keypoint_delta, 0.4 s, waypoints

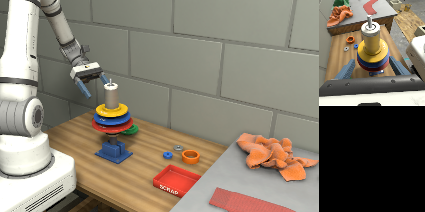R -217 406 1102, 57 62 -54, -69 0 -73, 90. Camera 643, 1 38 92, 100 -2 0

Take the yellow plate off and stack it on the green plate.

R547524451500500496498498498
